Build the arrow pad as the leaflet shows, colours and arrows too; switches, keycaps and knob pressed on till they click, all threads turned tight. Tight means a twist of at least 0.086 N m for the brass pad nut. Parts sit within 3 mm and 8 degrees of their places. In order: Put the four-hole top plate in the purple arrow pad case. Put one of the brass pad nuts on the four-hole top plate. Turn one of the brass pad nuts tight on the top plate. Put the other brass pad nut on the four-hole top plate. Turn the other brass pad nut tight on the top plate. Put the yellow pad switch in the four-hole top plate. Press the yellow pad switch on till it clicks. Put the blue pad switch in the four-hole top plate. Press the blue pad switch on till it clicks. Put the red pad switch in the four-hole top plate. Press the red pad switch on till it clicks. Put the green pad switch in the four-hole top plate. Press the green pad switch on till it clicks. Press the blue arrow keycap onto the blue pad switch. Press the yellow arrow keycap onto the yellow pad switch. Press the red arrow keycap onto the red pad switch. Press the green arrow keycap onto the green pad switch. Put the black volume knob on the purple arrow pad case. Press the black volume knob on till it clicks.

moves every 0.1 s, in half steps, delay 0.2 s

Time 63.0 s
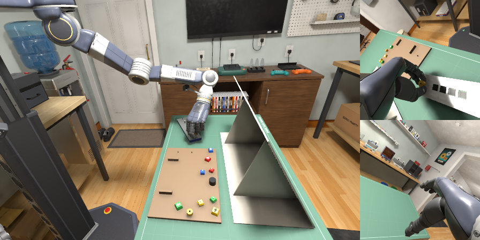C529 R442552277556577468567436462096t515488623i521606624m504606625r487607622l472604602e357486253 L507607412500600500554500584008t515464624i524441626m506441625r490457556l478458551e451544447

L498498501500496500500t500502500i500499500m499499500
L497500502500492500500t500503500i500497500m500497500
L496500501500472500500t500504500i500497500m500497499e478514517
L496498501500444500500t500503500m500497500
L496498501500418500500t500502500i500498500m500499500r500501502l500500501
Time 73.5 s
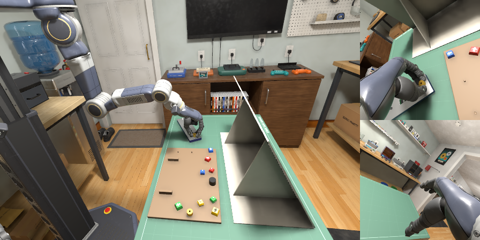C529 R442552277556577468567436462096t515488623i521606624m504606625r487607622l472604602e357486253 L506607412499600500401499486007t516463624i524440625m506442625r490459558l479460552e407572427

L499500506500602500500t500492497i499504498m500504498r499499499e542484556
L501500504498606501500t500494498i499503499m500503499r499499499
L501500504498606501500t500495498m500502499
L501498504498606501500t500493498i499504499m500503499r500499500l500500501
L499500503498606501500t500491497i499505498m500504498
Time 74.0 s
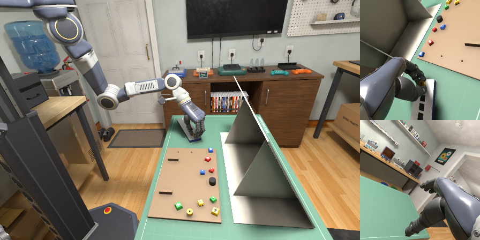C529 R442552277556577468567436462096t515488623i521606624m504606625r487607622l472604602e357486253 L506607412500600501432499573008t516464624i524440625m506442625r490458556l478458551e414569440

L501500502498606501500t500490497i499506498m500505498l501500500
L501498502500606500500r500499499l500500499
L500498500500600500500t500490497i499507498
L498498501501580502500m500506498
L498496501501556502500
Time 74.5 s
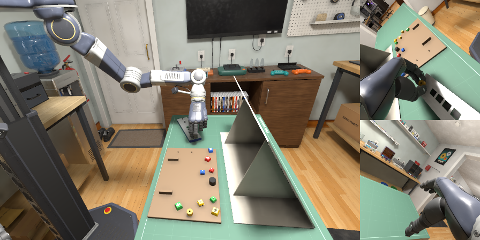C529 R442553277556577468567436462096t515488623i521606624m504606625r487607622l472604602e357486253 L507607412501600500524500597007t516463624i524440625m506441625r490457556l478458551e439554450

L498496501500530500500
Lt500491497i498506498m500505498
Lt500492497i498505498m500504498
hold
L498498501t500493498i499504499
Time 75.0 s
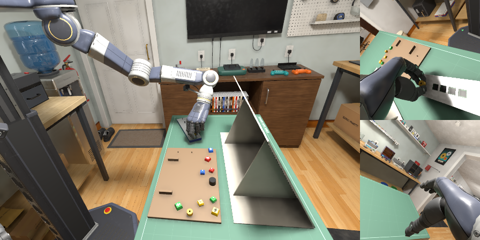C529 R442553277556577468567436462096t515488623i521606624m504606625r487607622l472604602e357486253 L507607412501600500556500583007t515463624i524441625m506442625r490457556l478458551e451545446

Lt500495499i500503499m500503499
L498498501500498500500t500498500i500501500m500501500
Lt500501500i500499500m500499500
L498498501500494500500t500502500i500498500m500498500
L498498501500484500500t500503500i500497500m500497500
L496500501500458500500t500504500i500497500m500496500e465524523
L496500501500430500500i499497500
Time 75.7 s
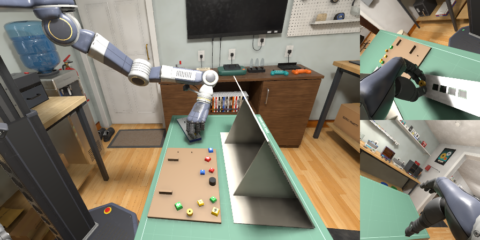C529 R442552278556577468567436462096t515488623i521606624m504606625r487607622l472604602e357486253 L507606412500600500554500584011t515465624i524439626m506440626r490457556l478458551e451545446

L494498502500408500500i500499500r500501501l500501501
L494498502500396500500t500502500r500501502
L494498499500392500500r500502506l501502505
L496498498500392500500r500501504l501501504
L498498497500390500500r500501507
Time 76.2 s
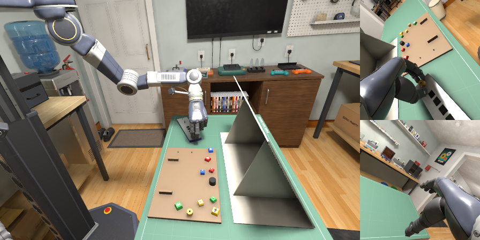C529 R442552278556577468567436462096t515488623i521606624m504606625r487607622l472604602e357486253 L506607413500600501488499599019t515469624i524435626m506436626r490458557l477459551e432558450

L498500497500392500500l501501503
L496500498502394499500r500501503
L498498497502396499500r500500502l501501502
L498500497502398499500l500500502e476510449
L499502498502400499500e499506458
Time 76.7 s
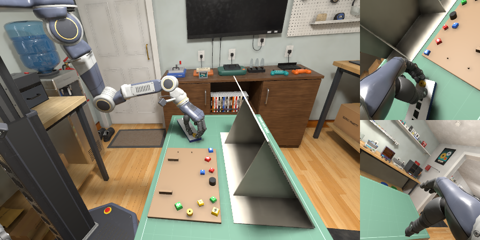C529 R442553277556577468567436462096t515488623i521606624m504606625r487607622l472604602e357486253 L506606412499600500409499542020t515470624i524436626m506436626r490460565l479461557e409571435

L498502497503400501500e523500473
L499500498501398502500
L501500497501396502500
L502500499503392501500
L502500499503390501500
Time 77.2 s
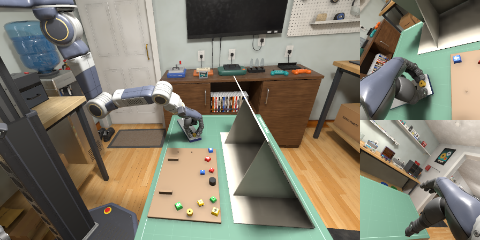C529 R442552277556577468567436462096t515488623i521606624m504606625r487607622l472604602e357486253 L506606411500600499414499450020t515470624i524436626m506436626r490459566l479461559e410572426

L501498497501390502500
L501496497501400502500
L498496497499412503500
L496498498499442503500
L497498499499476503500
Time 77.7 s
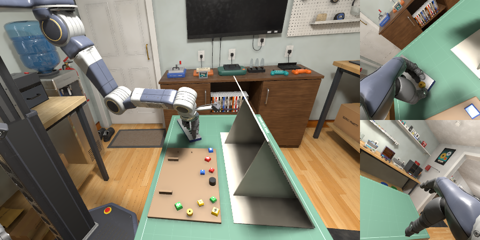C529 R442553277556577468567436462096t515488623i521606624m504606625r487607622l472604602e357486253 L507607412501600500496500400020t515470624i524436626m506436626r490459566l479461559e434564417

L497498499
hold
hold
hold
Lt500495500i500506500m500506500
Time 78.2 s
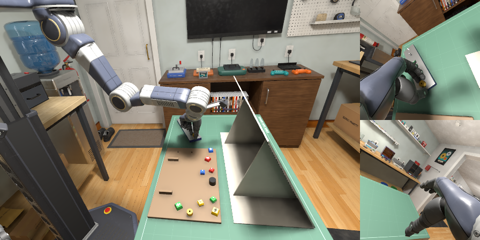C529 R442552277556577468567436462096t515488623i521606624m504606625r487607622l472604602e357486253 L506606411500600500522500403020t515470624i524436626m506436626r490459566l479461559e440559413

hold
Lt500495500i500506500
Lt500498499i499502499m500501499
L498500501500506500500t501495498i499503498m500503498r500500498l500499499
L498500501502526499500t501490496i499505497m500505497r500500497l501499497
L498498501502550499500t501492497i499504498m500504498
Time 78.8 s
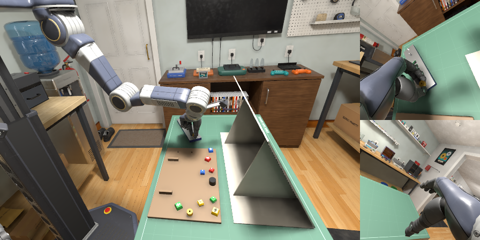C529 R442552278556577468567436462096t515488623i521606624m504606625r487607622l472604602e357486253 L506606411500600500522500402010t515466624i524440626m506441626r490459566l479461559e440559413

L499498503499576498500t500492498i499505499r500500497l501499497
L498498504499596498500m500504498r500500497
L497498502500604500500t500492498r500500497l500500498
L496500501500606500500t500490496i499505498r500500497l500500498
L497500502500606500500t500490497l500500498
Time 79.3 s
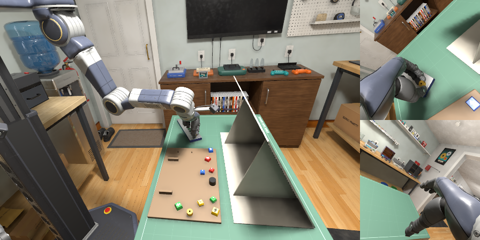C529 R442553277556577468567436462096t515488623i521606624m504606625r487607622l472604602e357486253 L507607411500600500468500405008t515464624i524441625m506442625r490459562l479460555e427567421

L497500502500604500500t500491497i499506498m500505498r500499497l500499498
L498498504499600498500l500499498e447508518
L498498504499596498500e472502526
L499498503499598498500r500499498l500499499e495496537
L499500503499600498500e517492548
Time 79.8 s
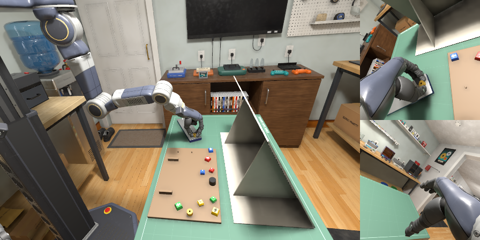C529 R442553277556577468567436462096t515488623i521606624m504606625r487607622l472604602e357486253 L506607412499600500403499474008t515464623i524441625m506441625r490459558l479459552e407572427

L501500504500602500500
L501500504500604500500
L501500504498606501500
L501498504498606501500
L501498504498606501500
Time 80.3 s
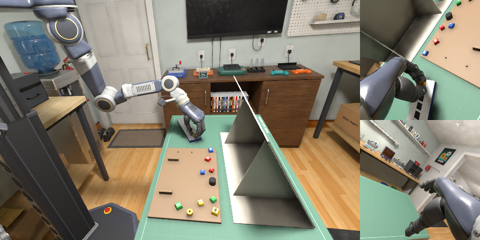C529 R442552277556577468567436462096t515488623i521606624m504606625r487607622l472604602e357486253 L506607412500600501422500563008t515464624i524441625m507442625r490458556l478458551e413569439

L501500504498606501500
L499498503501606502500
L499498503501602502500e609422495
L501498502499584503500
L499496503498562501500
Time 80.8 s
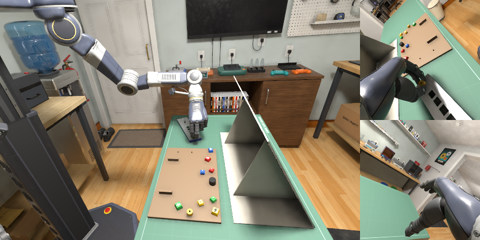C529 R442552277556577468567436462096t515488623i521606624m504606625r487607622l472604602e357486253 L507607412501600500511500599008t515463623i524441625m507441625r490458556l478458551e438555450

L498496501500534500500
L498498501501512502500
hold
hold
Lt500493498i499505499m499504499r499499500
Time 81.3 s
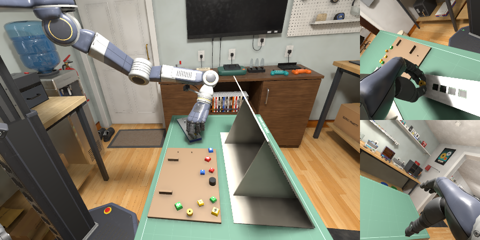C529 R442553277556577468567436462096t515488623i521606624m504606625r487607622l472604602e357486253 L507607412500600499556500583008t515463623i524441625m507441625r490458556l478458551e452544446

L498498501502498499500t500497499i500502499m500501499r500499500
L498498501500494500500t500501500i500499500m500499500r500501500
L497498502500488500500t500502500i500498500m501498500r500501500
L497498502500462500500t500503500i500497500m500497500e468522524
L496498501500432500500t500503500
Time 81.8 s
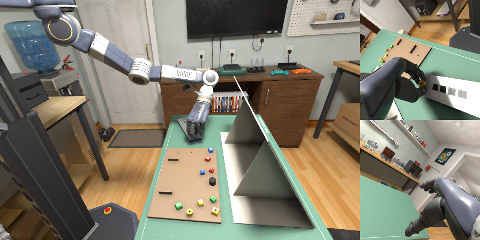C529 R442552278556577468567436462096t515488623i521606624m504606625r487607622l472604602e357486253 L507607412500600500553500585010t515465624i525440625m506440625r490458556l478458551e452544447

L494500502500410500500t500502500i500498500
L496500501500398500500m500499500r500500501l500501501
L497498499500392500500t500501500i499499500m500499500r500500502
L496498498500390500500l500501501
L496498498501390497500t500502501r500500504l500500503
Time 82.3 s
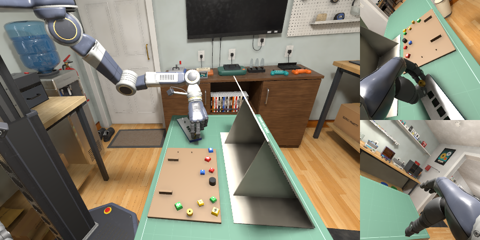C529 R442552278556577468567436462096t515488623i521606624m504606625r487607622l472604602e357486253 L507607412499600500481500598016t515467623i525436625m506437625r490458557l478459552e433557452

L496498498502392499500t500502501l501501503
L496498498500394500500m500499500r500501503l500501502
L498498497500396500500t500501500r500500502l501502503
L498500497502398499500r500500502l501501503e474512445
L499502498503400501500r500500502l501501503e496506454
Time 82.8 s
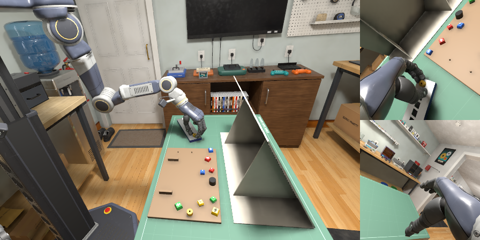C529 R442552277556577468567436462096t515488623i521606624m504606625r487607622l472604602e357486253 L506606412500600499406500535019t515470624i524436625m506436625r490459561l478460555e409570437

L498504497501400502500r500500502e521500470
L498502497503398501500r500500502l500500502
L501500497503396501500
L502500499503394501500r500501501
L502500499501392502500r500501501
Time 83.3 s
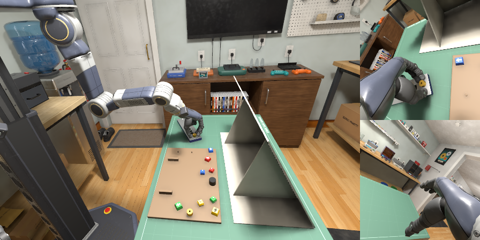C529 R442553277556577468567436462096t515488623i521606624m504606625r487607622l472604602e357486253 L506606411500600499418500443020t515470624i524436625m506435625r490459565l479461559e410572427

L502498499501390502500
L501496497501398502500
L498496497501410504500
L496498498499438503500
L496498498501474502500
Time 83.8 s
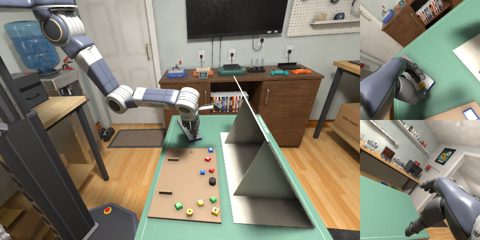C529 R442553277556577468567436462096t515488623i521606624m504606625r487607622l472604602e357486253 L507607411501600500501500400020t515470624i524436625m506435625r490460566l479461560e434564419

hold
L498498501498500501500
hold
L498498501500500500500i500501500
Lt500496500i500505500m500504500
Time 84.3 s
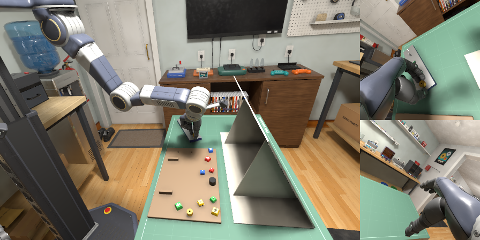C529 R442552277556577468567436462096t515488623i521606624m504606625r487607622l472604602e357486253 L507606411500600500521500402020t515470624i524436625m506435625r490460566l479461560e440559414

hold
L498500501t500496500i500505500m500504500
Lt500499500i500501500m499500500
Lt501496499i499502499m500501499r500500499l500499499
Lt501492497i499504498m500503498r500500497l501500497
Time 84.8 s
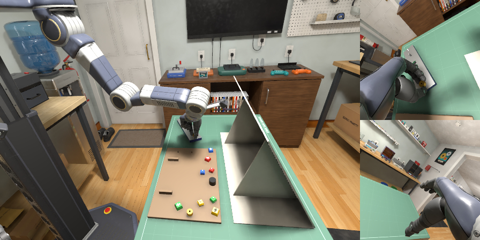C529 R442552277556577468567436462096t515488623i521606624m504606625r487607622l472604602e357486253 L507606411500600500521500402012t515466624i524440626m506439625r490460566l479461559e440559414

L498498501500514500500t501495498i499503499m500502499l501500497
L498498501500534500500t500498499m500501500r500500497l501500497
L497498502500560500500t500497499r500500497l500500497
L497500502499586498500t500495499i499504499m500502500r500500497
L497500502499600498500m500502499r500500497l500500498
L497498502500604500500t500494498r500500497l500499498
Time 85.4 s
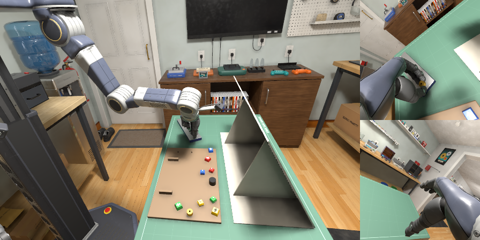C529 R442553277556577468567436462096t515488623i521606624m504606625r487607622l472604602e357486253 L507606411500600500487500401010t515465623i523440625m506440624r490460561l479461555e435563418

L497500502500604500500t500492497i500505498m500502498
L497500502500604500500t500491497m500503499r500499498l500499498
L498500504500602500500
L498498504499598498500i499506498m500504499l500499499e455506515
L499498503499598498500r499499499e479500530
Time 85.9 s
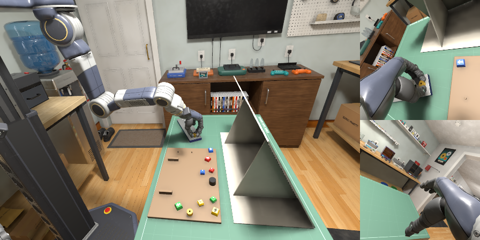C529 R442552277556577468567436462096t515488623i521606624m504606625r487607622l472604602e357486253 L506607411499600500411499455008t515464623i524441625m506440624r491460557l479460552e412571426

L501498504499598498500m500505498l500499499e504494543
L501500504499600498500
L499500506500604500500t501491497r500498499e547482560
L501500504498606501500
L501500504498606501500
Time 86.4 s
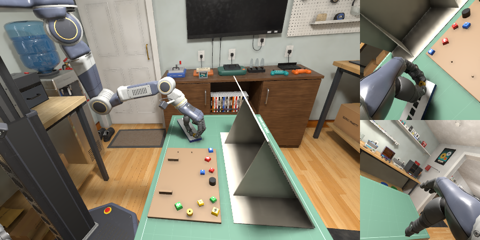C529 R442552278556577468567436462096t515488623i521606624m504606625r487607622l472604602e357486253 L506607412500600501411500545008t515464623i524442625m506441624r490458556l478458551e408571434

L501498504498604501500
L501500504498604501500
L501500502499606503500
L501498502501606502500
L501498502500596500500
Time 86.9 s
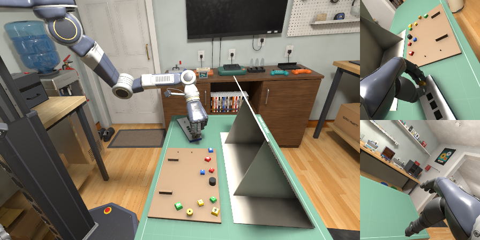C529 R442552277556577468567436462096t515488623i521606624m504606625r487607622l472604602e357486253 L507607412500600500488500599008t515464623i524441625m506441624r490457556l478458550e429560449

L501498502498576501500
L500496500499550503500
L498496501501524502500
Lt500493499m500503499
Lt499496499i499504499m500502499
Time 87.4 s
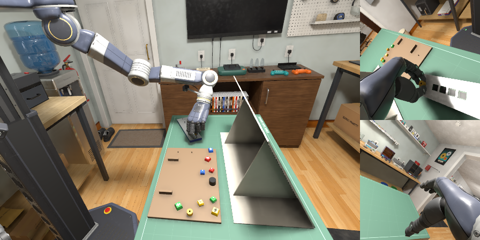C529 R442553277556577468567436462096t515488623i521606624m504606625r487607622l472604602e357486253 L507607412500600499554500584008t516464623i524441625m506441624r490457556l478458550e451545446

hold
Lt500497499i499503499m500502499
Lt501499500i500501500m500501500
L498498501500498500500t501501500i500499500m500499500
L498498501500494500500t500502500i500497500m500498500
L498500501500480500500t500503500m500497500
